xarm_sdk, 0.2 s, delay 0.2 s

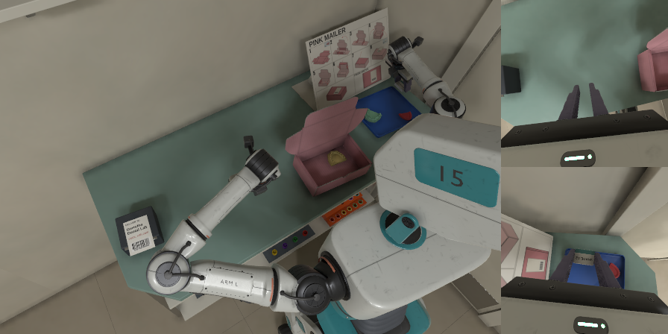R 631 -558 939, 3 -50 -87, -100 -5 -1, 49. L 391 242 1025, 31 1 -95, 3 -100 0, 24. Base. Camera -43 424 1902, 48 -21 -85, -40 -92 0
right.set_servo_cartesian([631.0, -558.0, 939.0, -179.5, -29.7, -87.1])
right.set_gripper_position(323)
left.set_servo_cartesian([390.6, 242.0, 1025.2, 179.8, -18.0, 1.9])
left.set_gripper_position(161)
base.move(0.0, 0.0, 0.0)

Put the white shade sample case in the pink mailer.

right.set_servo_cartesian([619.9, -540.4, 946.8, -180.3, -28.9, -83.2])
right.set_gripper_position(239)
left.set_servo_cartesian([390.6, 241.9, 1025.0, 179.8, -18.0, 1.9])
base.move(0.1, -0.1, 0.0)
